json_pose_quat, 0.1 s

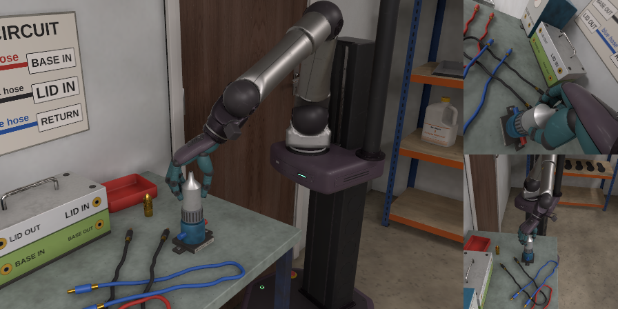R 585 196 129, -1 1 -100, 89 -46 -2, 34, tips 16 22 124, 22 72 126, 4 71 125, -13 64 122, -28 67 109. Base. Camera 1002 992 582, -51 -77 -37, -84 55 0
{"arm": {"position": [0.585, 0.196, 0.129], "rotation": [0.007, -0.855, -0.518, 0.004], "gripper": 0.034, "thumb": [0.016, 0.022, 0.124], "index": [0.022, 0.072, 0.126], "middle": [0.004, 0.071, 0.125], "ring": [-0.013, 0.064, 0.122], "little": [-0.028, 0.067, 0.109]}, "base": [0.000, 0.000, 0.000]}

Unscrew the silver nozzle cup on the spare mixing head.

{"arm": {"position": [0.582, 0.196, 0.130], "rotation": [0.003, -0.684, -0.730, 0.001], "gripper": 0.019, "thumb": [0.017, 0.050, 0.115], "index": [0.020, 0.052, 0.120], "middle": [0.004, 0.061, 0.123], "little": [-0.028, 0.066, 0.109]}}
